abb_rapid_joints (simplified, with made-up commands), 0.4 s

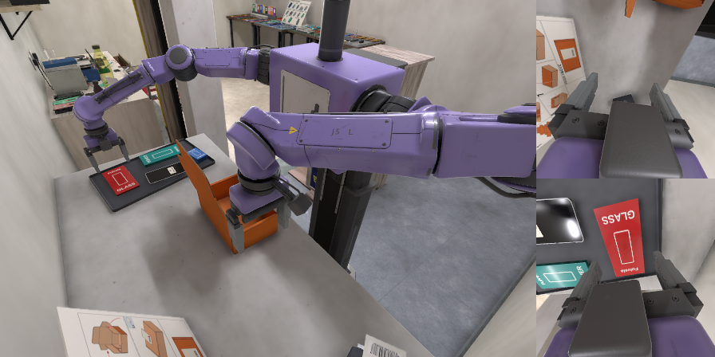R joints 97 37 42 41 -28 -80 -82, 627 -461 889, 0 0 -100, 99 16 0, 94. L joints 140 60 48 126 -40 -97 -3, 403 233 1053, 0 2 -100, -100 -4 0, 94. Torso joints 781. Base. Camera 577 529 1465, -42 -66 -63, -84 54 0
T_ROB_R: MoveAbsJ [97.5,37.0,41.8,41.5,-27.9,-80.3,-82.3], v10, fine, tool0;
T_ROB_R: g_MoveTo 93.9;
T_ROB_L: MoveAbsJ [140.2,59.8,47.8,125.8,-40.2,-97.0,-3.1], v10, fine, tool0;
T_ROB_L: g_MoveTo 93.9;
Set_torso [781.2];
Set_base [0.0,0.0,0.0];

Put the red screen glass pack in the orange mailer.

T_ROB_R: MoveAbsJ [93.5,35.7,41.8,39.2,-28.3,-76.8,-84.3], v40, fine, tool0;
T_ROB_L: MoveAbsJ [140.1,59.6,47.9,125.7,-40.1,-97.0,-3.1], v10, fine, tool0;
Set_base [-0.2,0.0,0.0];
